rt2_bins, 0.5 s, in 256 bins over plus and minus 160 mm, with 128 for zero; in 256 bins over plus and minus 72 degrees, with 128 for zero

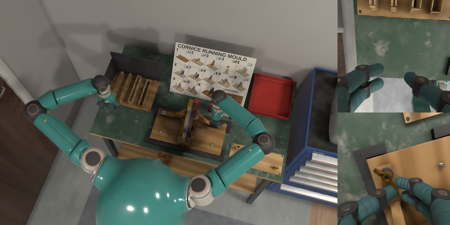R 495 -233 81, -9 -8 -99, -97 22 7, 0, tips 0 -4 141, 12 9 144, -12 18 147. L 396 304 177, 0 0 -100, 1 -100 0, 28, tips 0 23 146, 12 -22 147, -12 -22 147. Base. Camera -265 -246 1718, 41 15 -90, 28 -96 -3

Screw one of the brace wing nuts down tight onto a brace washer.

0 129 130 126 128 128 131 255 128 128 128 128 128 128 128 128 128 128 128 128 128 128 128 198 128 128 128 128 128 128 128 128 128 128 128 128
